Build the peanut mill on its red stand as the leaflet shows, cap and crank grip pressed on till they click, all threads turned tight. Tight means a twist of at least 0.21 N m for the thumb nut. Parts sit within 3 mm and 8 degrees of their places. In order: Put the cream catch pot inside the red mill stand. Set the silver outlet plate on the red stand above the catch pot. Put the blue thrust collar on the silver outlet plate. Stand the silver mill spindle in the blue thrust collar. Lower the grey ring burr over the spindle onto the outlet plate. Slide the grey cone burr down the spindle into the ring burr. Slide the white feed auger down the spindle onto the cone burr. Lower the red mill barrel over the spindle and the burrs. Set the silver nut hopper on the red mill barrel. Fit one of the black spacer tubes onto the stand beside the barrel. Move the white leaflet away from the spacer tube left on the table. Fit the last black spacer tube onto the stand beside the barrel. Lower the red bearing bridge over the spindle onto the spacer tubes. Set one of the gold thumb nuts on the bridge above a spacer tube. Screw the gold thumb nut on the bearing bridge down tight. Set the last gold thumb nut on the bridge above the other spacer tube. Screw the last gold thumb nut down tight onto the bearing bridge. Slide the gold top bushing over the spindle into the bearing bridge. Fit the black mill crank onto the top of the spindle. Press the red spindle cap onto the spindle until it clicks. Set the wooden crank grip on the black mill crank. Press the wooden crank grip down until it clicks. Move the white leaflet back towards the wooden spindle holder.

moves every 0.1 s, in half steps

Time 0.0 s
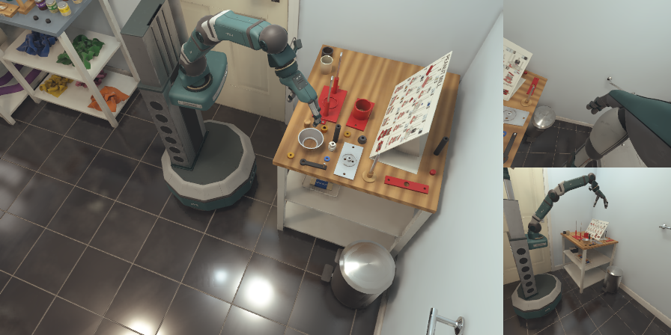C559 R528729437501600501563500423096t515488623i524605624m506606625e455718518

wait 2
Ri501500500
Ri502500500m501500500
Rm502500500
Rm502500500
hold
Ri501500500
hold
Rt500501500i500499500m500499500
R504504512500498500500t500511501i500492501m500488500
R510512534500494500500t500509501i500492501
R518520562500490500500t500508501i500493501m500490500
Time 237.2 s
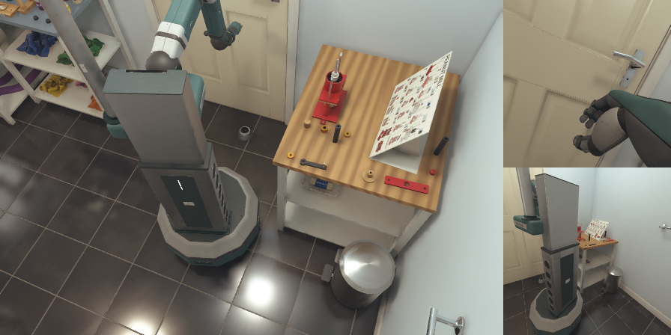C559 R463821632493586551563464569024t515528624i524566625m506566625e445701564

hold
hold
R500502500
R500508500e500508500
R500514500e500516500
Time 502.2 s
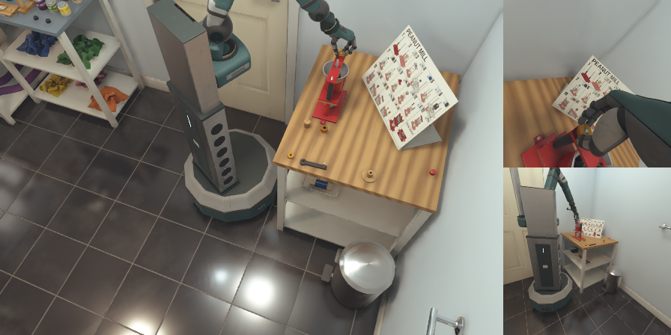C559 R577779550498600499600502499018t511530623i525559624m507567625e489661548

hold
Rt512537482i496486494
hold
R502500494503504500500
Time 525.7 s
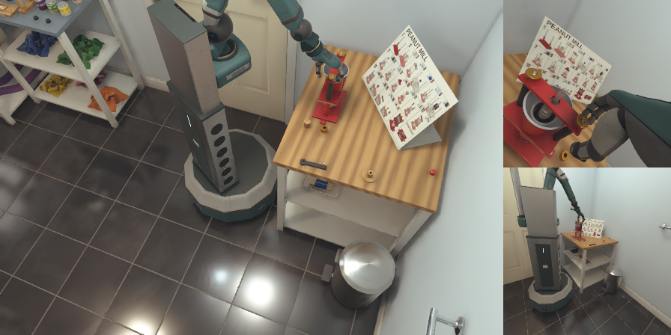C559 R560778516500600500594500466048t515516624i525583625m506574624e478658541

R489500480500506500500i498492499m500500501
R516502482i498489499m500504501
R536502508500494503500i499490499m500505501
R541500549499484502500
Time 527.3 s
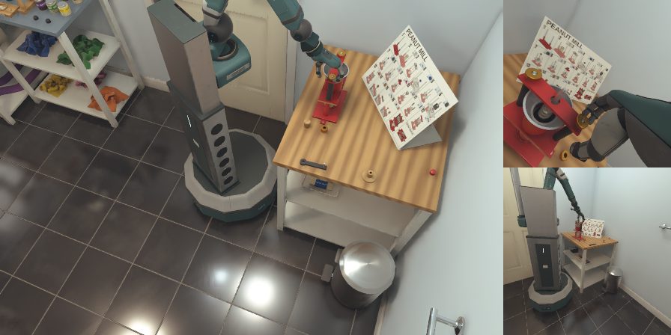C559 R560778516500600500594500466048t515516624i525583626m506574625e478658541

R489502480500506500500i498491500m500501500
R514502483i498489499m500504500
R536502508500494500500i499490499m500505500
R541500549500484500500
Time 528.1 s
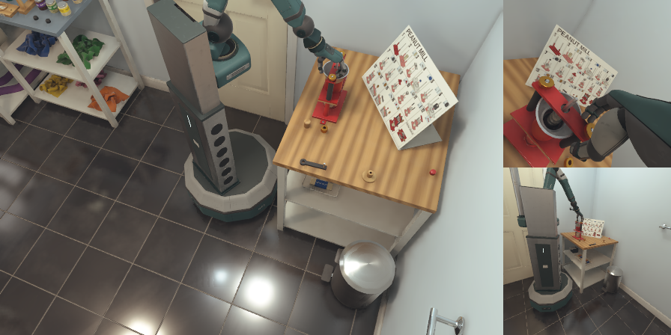C559 R562778523500600500596500473047t515516624i524576625m506579625e479658542

R491502481500506500500m500498500
R489502480500506500500m500495500
R487500481502506501500
R488502482m499493499
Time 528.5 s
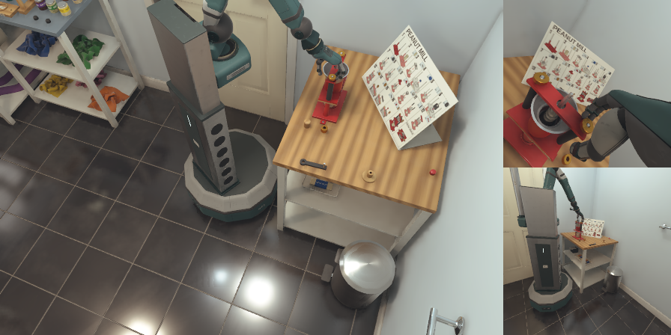C559 R561778520501600500595499470050t515516624i524578625m507583626e478658542

R491502481500504503500m499491498
R489502477500506500500i499497500m499490498
R485502477500508500500
R477502477500508500500i498494500m499494499
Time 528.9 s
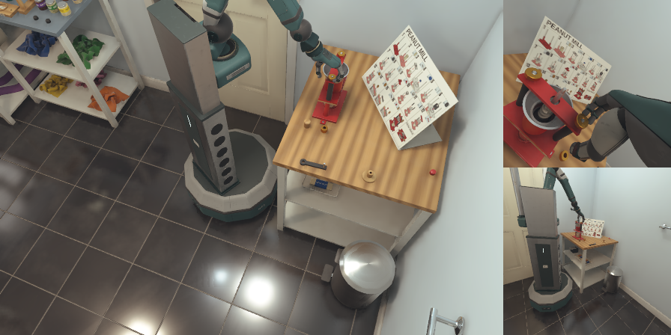C559 R560778516501600500594499466048t515516624i525583625m506574624e478658541

R489502480i498492500m500501500
R514502483i498490500m500504501
R536500508500494503500i499490500
R541500549500484500500i500495500m500503501
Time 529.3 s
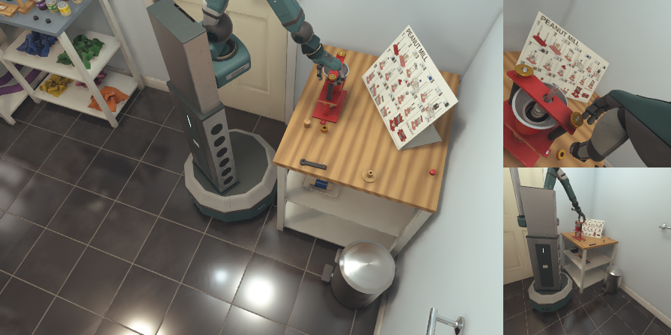C559 R562779514500600500594500466045t515516624i523574625m506576625e480659540

R521500564500482500500i501502500
R489500546i501504500
R477498515
R483500493501504498500i500502500
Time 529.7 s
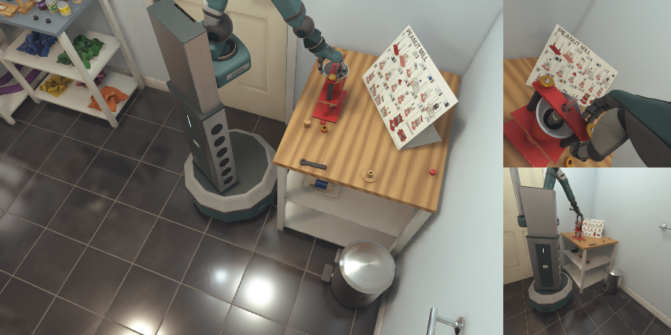C559 R562779523500600500596500473047t515516624i524576626m506579626e479658542

R493500485
R495500489500504500500m500495499
hold
Rm499494499
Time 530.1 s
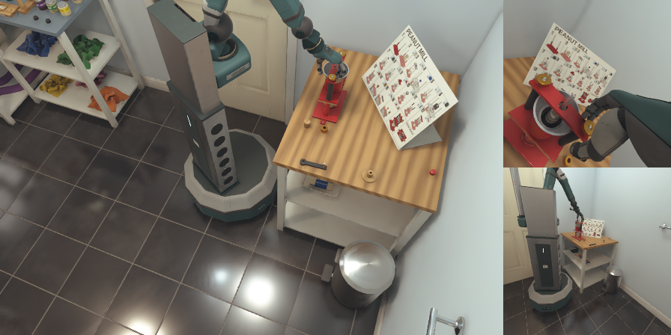C559 R562778521500600500596500471049t515516624i524577626m507582626e479658542

Rm499493498
R493502493m499492498
R489500487500504500500m499491498
R487500484
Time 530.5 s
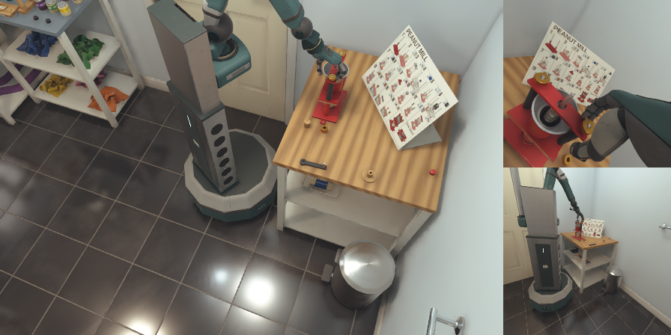C559 R561779520501600500595499470049t515516624i524577626m507582626e479658542

R488500482500506503500m498489498
R489502480500506503500m498488498
R489502477500506500500m499488497
R485500477500506500500i499495499
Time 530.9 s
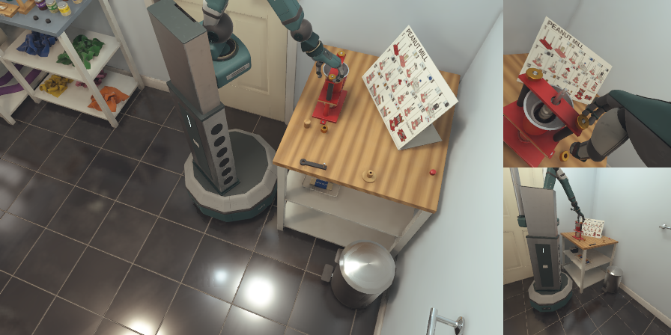C559 R560779516500600500594499467047t515516624i525582626m505572624e478658541

R478500479500508500500i499493499
R489502480m501502501
R514502483i499490499m501506502
R536500508499494502500i499490499m501507502
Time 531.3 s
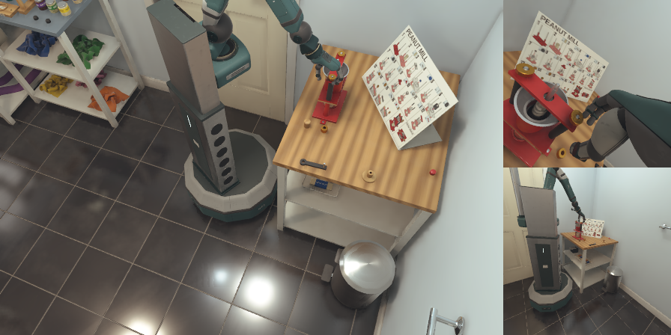C559 R561779513500600500593500464044t515516624i524575625m506574624e479658540

R541500549499484502500i500496500
R521500564500482500500i500502501
R489498546i500504501
R476498517
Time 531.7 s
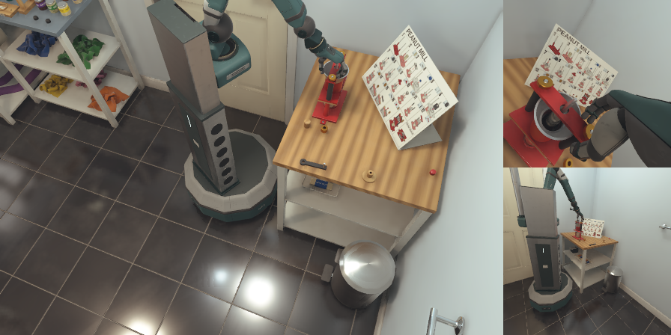C559 R563779523500600500596500473046t515516624i523576625m507578625e480659542

R483500493500504500500
R491502481502506501500
R489502480502506501500
R487500481500506500500m498494499
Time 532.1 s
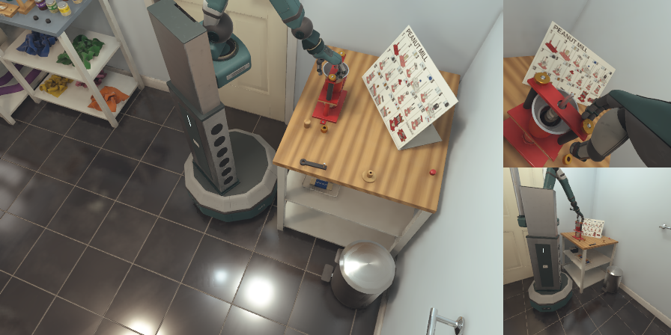C559 R561779520500600500595500470049t515516624i523577626m508583626e479658542

R488502482
R491502481500504500500i500499500m498491499
R489502477502506501500i500497500m499491499
R486500475502508501500i499495499m500492499
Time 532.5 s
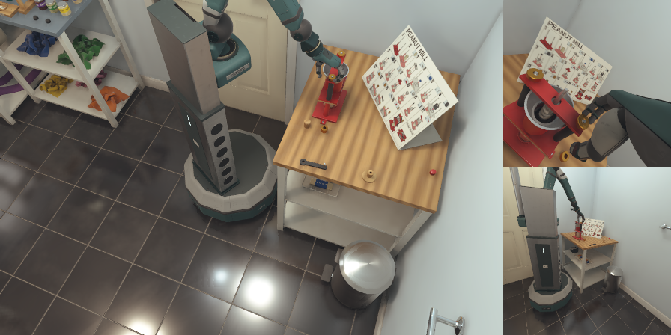C559 R560779517500600500594500467049t515516624i525583626m505575625e478658541

R479500478500508503500i499493499
R489502480i498491499m501501500
R514502483i498489499m501504500
R534500507500494500500i499490499
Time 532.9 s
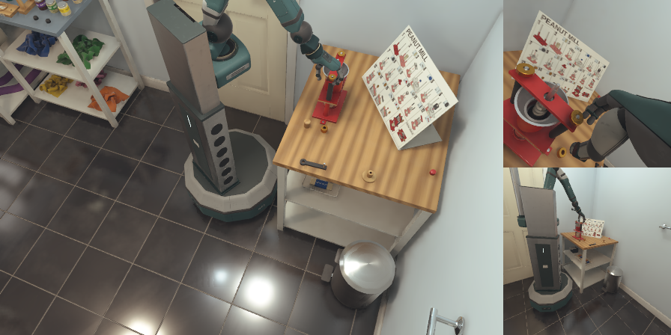C559 R561779513499600500593501464045t515516624i523575625m506576625e479658540

R541500549500484500500i500495500
R521500564498482499500i501502500
R489500546i501504501m500501501
R476500517
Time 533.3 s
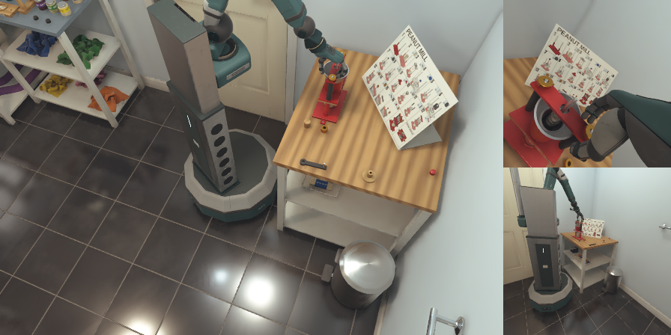C559 R563779522500600499596500473045t515516624i524575625m507577625e480659542

R483500493500504500500
R491502481502506501500i500501500
R489500480502506501500m499495499
R487500481502506501500
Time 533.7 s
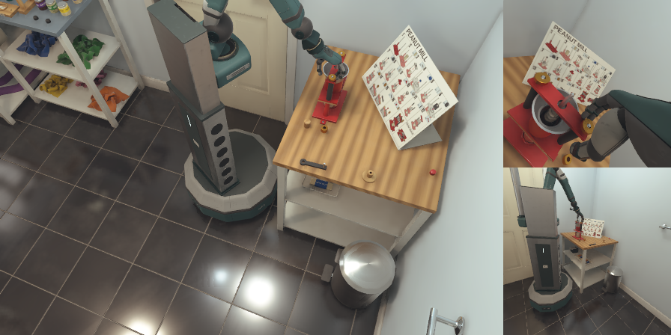C559 R561779520500600500595500470049t515516624i524577625m507583626e479658542

R488502482m498492498
R491502481500506500500m498491498
R491502479500506500500m499490498
R485502477500506500500i498495500
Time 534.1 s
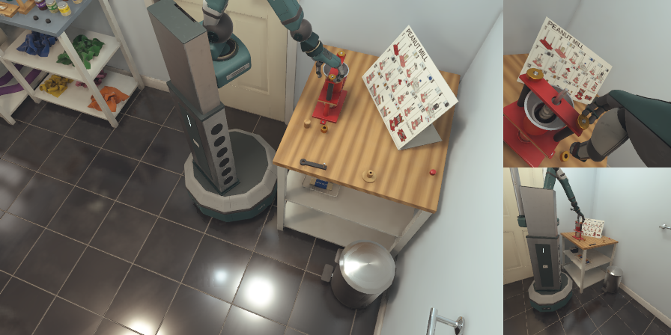C559 R560779517501600500594499467048t515516624i525582626m506575624e478658541

R477500477499508502500i498493500m500495499
R489500480i498491499m500501500
R514502483i498489499m501504501
R536502508499494502500i499490499
